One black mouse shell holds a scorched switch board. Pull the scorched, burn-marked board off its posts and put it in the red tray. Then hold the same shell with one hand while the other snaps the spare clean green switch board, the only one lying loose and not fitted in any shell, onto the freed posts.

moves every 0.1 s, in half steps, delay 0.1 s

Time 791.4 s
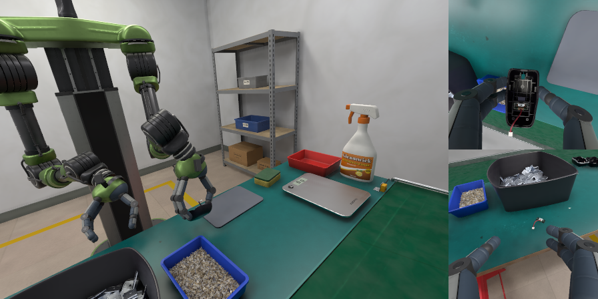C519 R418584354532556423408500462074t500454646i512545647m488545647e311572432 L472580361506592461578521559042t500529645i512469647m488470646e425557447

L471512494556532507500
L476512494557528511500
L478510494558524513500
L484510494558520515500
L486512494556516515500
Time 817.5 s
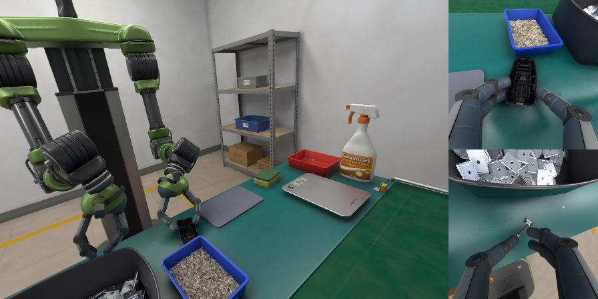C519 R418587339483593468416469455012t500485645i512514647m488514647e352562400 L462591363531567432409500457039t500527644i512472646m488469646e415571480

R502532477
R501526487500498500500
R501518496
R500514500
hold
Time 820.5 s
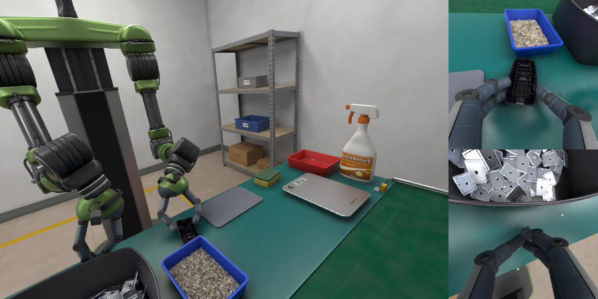C519 R419586335483593467417469453000t500495645i512504647m488505647e353560398 L462591363531567433409500457039t500527645i512472646m488469646e415571480

hold
hold
R501482504494494500500
R504468505487484497500
R508456508476472496500
R511454509467460495500
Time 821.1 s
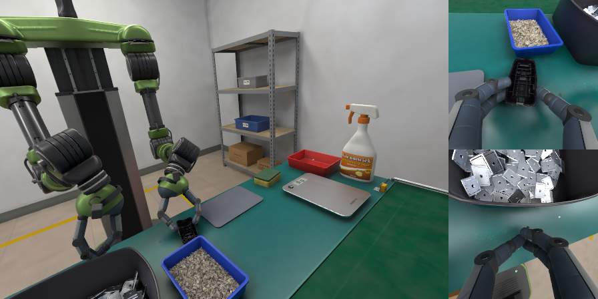C519 R419583335487591461420467450000t500495645i512504647m488505647e352561399 L462591363531567433409500457039t500527645i512473646m488469646e415571480

R513454511461454494500
R513454511460450497500
R515454510458448499500
R516454512457448502500
R515452510457448502500
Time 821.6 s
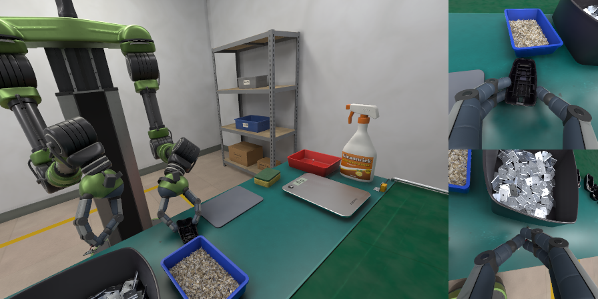C519 R422574336504579438437454437000t500495645i512504647m488505647e349564404 L462591363531567432409500457039t500527645i512473646m488469646e415571480

R516452512457448504500
R517450510456450506500
R517450510457450508500
R517448510455450510500
R517450510456450512500
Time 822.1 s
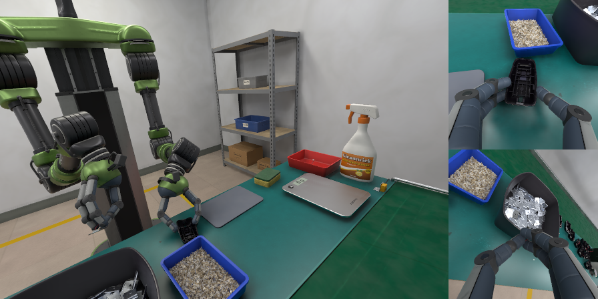C519 R427563338530556422465431437000t500495645i512504647m488505647e344567410 L462591363531567432409500457039t500527645i512473646m488469646e415571480

R517448508456452514500
R519448507456452514500
R521450509457454516500
R524450510455454519500
R528452511456454521500
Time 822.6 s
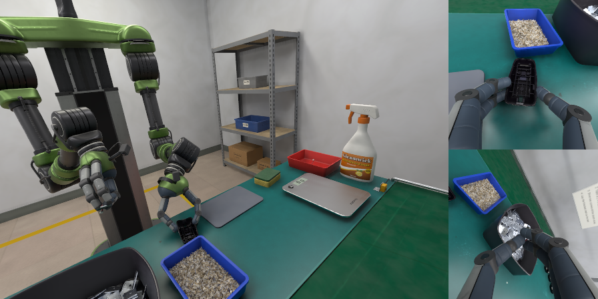C519 R432552339551536422491412454000t500495645i512504647m488505647e343568412 L462591363532567433409500457039t500527645i512473646m488469646e415571480

R532454510456454523500
R537460513457454524500
R541468513459454526500
R546480514461454530500
R548490516463454531500
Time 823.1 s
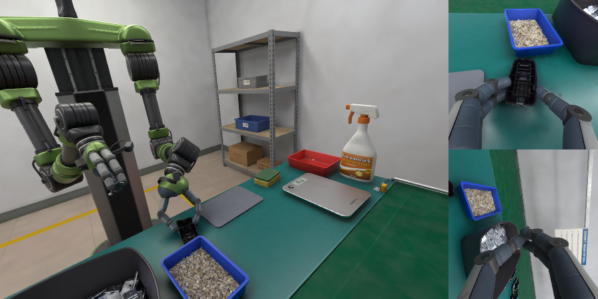C519 R440545342570525433518403483000t500495645i512504647m488505647e346567411 L462591363532567433409500457039t500527645i512473646m488469646e415571480

R547506514466454534500
R546518514469456538500
R541528512470456542500
R536534511473456543500
R532540510473456545500
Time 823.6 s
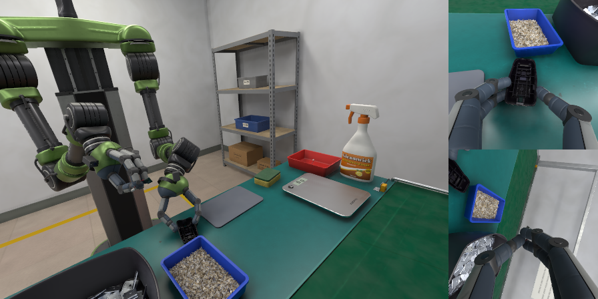C519 R449549345581532451543411514000t500495645i512504647m488505647e350565410 L462591363531567432409500457039t500527645i512473646m488469646e415571480

R529542508475456544500
R527544507475456544500
R525544508477456546500
R522546506480456547500
R522546506480458547500
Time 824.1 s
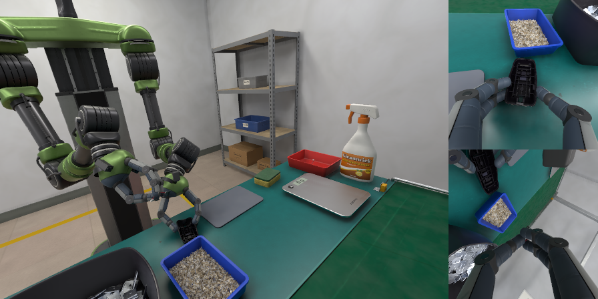C519 R455558347581551469559432543000t500495645i512504647m488505647e356562407 L462591363532567433409500457039t500527645i512473646m488469646e415571480

R522544504482458547500
R522544504484456548500
R522542504487456549500
R522542506489456549500
R522540506489456551500
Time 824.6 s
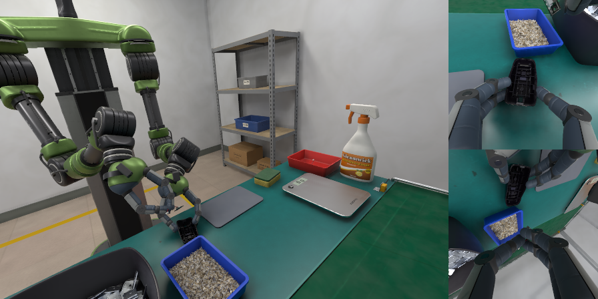C519 R459567347569571484561456566000t500495645i512504647m488505647e362558405 L462591363532567432409500457039t500527645i512473646m488469646e415571480

R521540507491458550500
R520538505496458551500
R519536503498460552500
R519532503503462555500
R519530503505464557500
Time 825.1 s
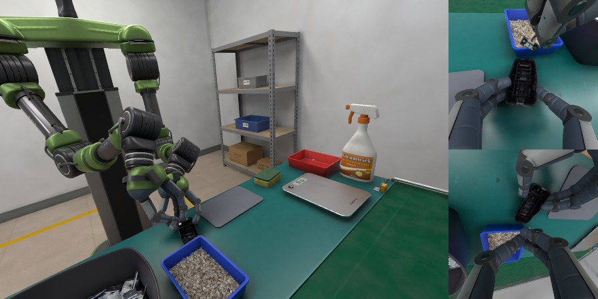C519 R463576349539592498549481585000t500495645i512504647m488505647e376547400 L462591363532567432409500457039t500527645i512473646m488469646e415571480

R518526503510468557500
R515524502513474554500
R509528502512482542500
R503532503508488529500
R499528504
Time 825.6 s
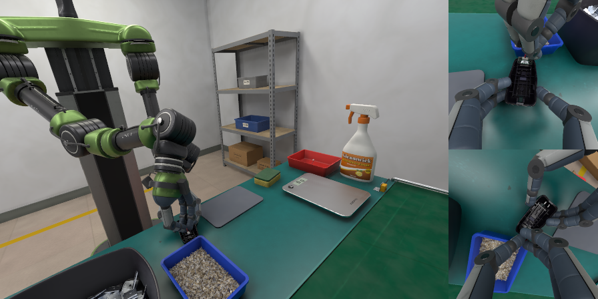C519 R466583349505599509538490592000t500495645i512504647m488505647e391529396 L462591363531567432409500457039t500527645i512473646m488470646e415571480

hold
Lt500487497m500516495
hold
hold
hold
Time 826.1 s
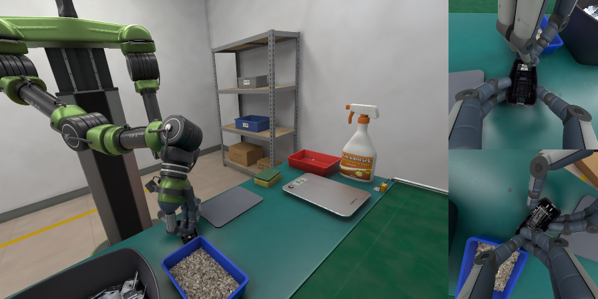C519 R466585350502599510537490592000t500495645i512504647m488505647e392527395 L462591363531567432409500457039t500527645i512473646m488470646e415571480

R496504499501500496500
R494508500502498491500
R494516500503498489500
R494518502
R496516501500500494500
hold
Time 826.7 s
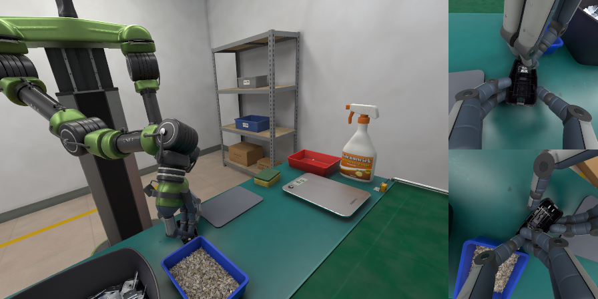C519 R466587350507599511536487592000t500495645i512504647m488505647e389531396 L462591363531567432409500457039t500527645i512473646m488470646e415571480

R496508501
R498504501
R498504501
hold
hold
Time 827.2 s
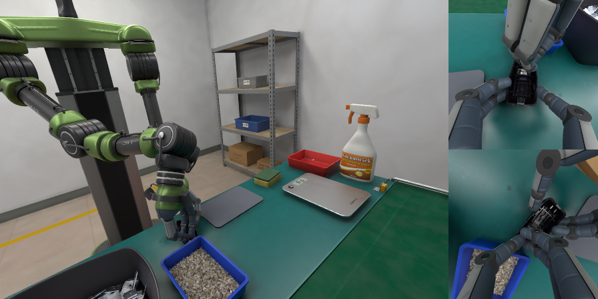C519 R466589350508599511536487592000t500495645i512504647m488505647e389532396 L462591363532567432409500458039t500528645i512473645m488470646e415571480

hold
hold
hold
hold
Rm500497499
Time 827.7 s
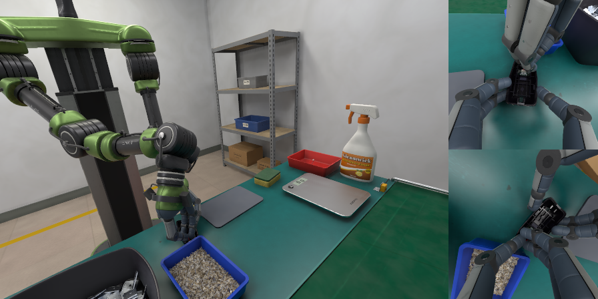C519 R466589350508599511536487592000t500495645i512504647m488505647e389532396 L462591363532567432409500458039t500528645i512473645m488470646e415571480

Rt500501499i500499499m500499499
Rt500499500i500501500m500501500
Rt500498500i500502500m500502500
Rt500496500i500503500m500503500
Rt500495501i500504500m500504500
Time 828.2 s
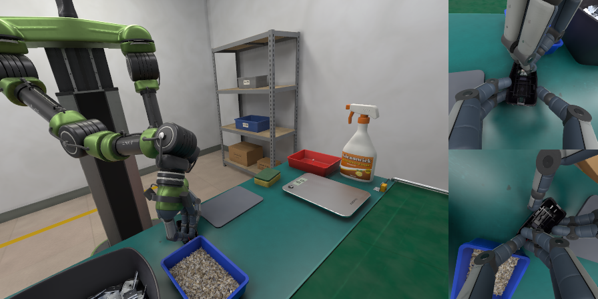C519 R466589350508599511536487592000t500495644i512506647m488507647e389532396 L462591363532567432409500458039t500528645i512473645m488470646e415571480

Rt500489501i500509500m500508500
Rt500487502 Li500508499
Rt500486502m500504499
Rt500486503i500502500
Rt500486503
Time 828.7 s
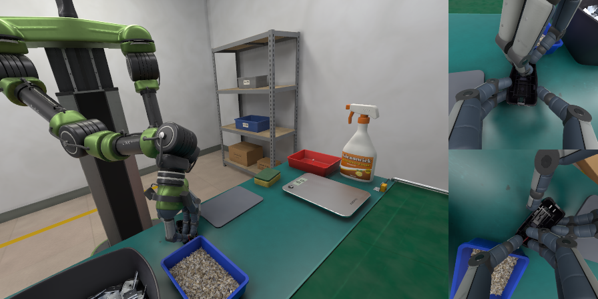C519 R466588350508599511536487592008t500489643i512514647m488514647e389532396 L462591363532567432409500458039t500528645i512474645m488471646e415571480

R495500497t500487504
R496496499t500488503
R498482501t500497502
R498468501t500503500i500503500m500503501
R496470501499506488500t500497499i500512500m500512500
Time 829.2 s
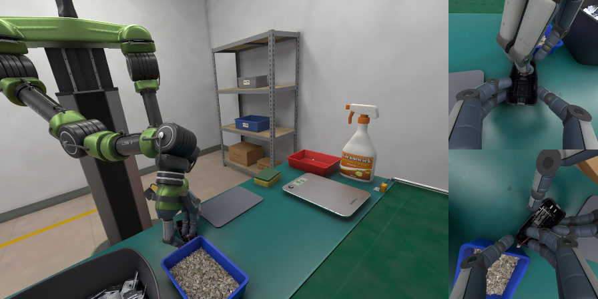C519 R465588349508599511536487592021t500476647i512514647m488514646e388532396 L462591363532567432409500458039t500528645i512474646m488471646e415571480

R494478502496516472500
R490490503497534453500m500509500
R488496501502548439500
R486498502508562431500
R486498502514568430500
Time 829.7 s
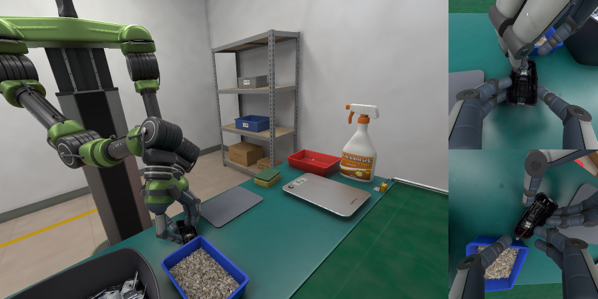C519 R465584350530595507546479587035t500473646i512526647m488525647e380543398 L462591363531567432409500458039t500528645i512474646m488471646e415571480

R488498503521574434500
R490498503526576437500
R490498503531578441500
R490498503537578446500
R492498502542580449500
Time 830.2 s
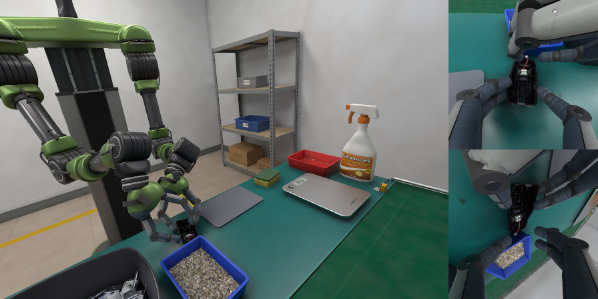C519 R464584350571570490565440547036t500473646i512526647m488526647e362558404 L462591363531567432409500458039t500528645i512474646m488471646e415571480

R492498502545580454500
R493498504548580457500
R495498504551580461500
R497500505552582465500
R498502507554584470500
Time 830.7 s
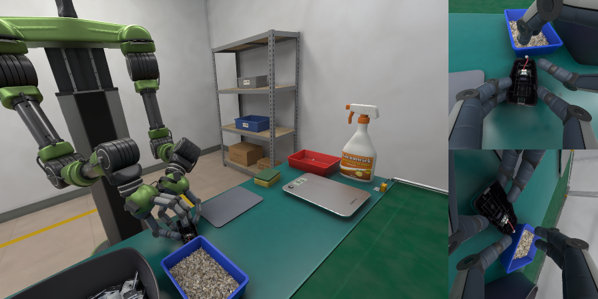C519 R463583349579554471555417495036t500473646i512526647m488526647e357561406 L462591363531566432409499458039t500528645i512474646m488471646e415571481

R497500505557584474500
R495500504560582477500
R500498508563580480500
R504494513566582484500 Lt500490497i500513497m500516497
R509490518569584487500
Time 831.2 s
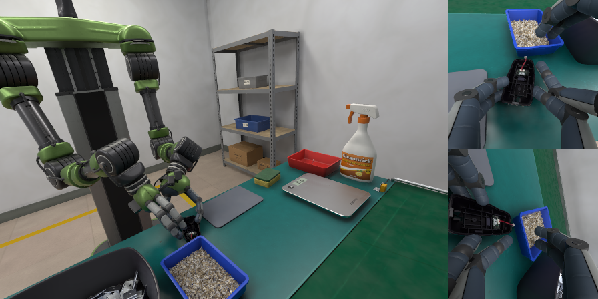C519 R461584347564558449518424437034t500475646i512526647m488526647e356561406 L463591365530567432409498459036t500519643i512467647m488463647e415571481

R512488522573586492500t500496500
R502500514575586500500t500493500
R500496500573582502500t500498500 Lt500489496i500511498m500514498
R498498494573578509500
R498498494572574513500t500501500
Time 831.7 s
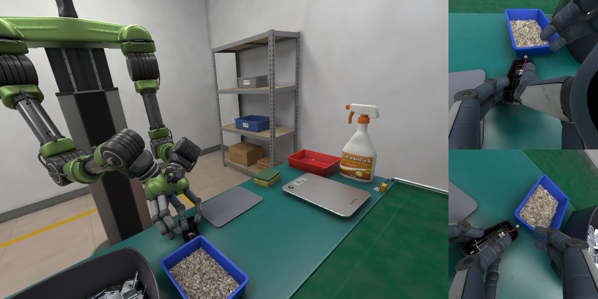C519 R462583350541578452477458412037t500472646i512526647m488526647e363557402 L462591364531567432409500458038t500523644i512470646m488466647e415571480

R498498494572572521500 L498502499
R501496496572570528500
R499498496567560531500
R498498494554548529500
R497498497537532521500
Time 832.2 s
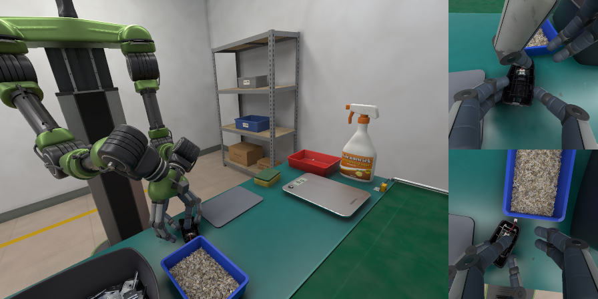C519 R462584349508599487435496424036t500473646i512526647m488526647e376542389 L462591363532567433410500457038t500522643i512469647m488465647e415571480

R498496499520518513500
hold
L498502499
R498500501
hold
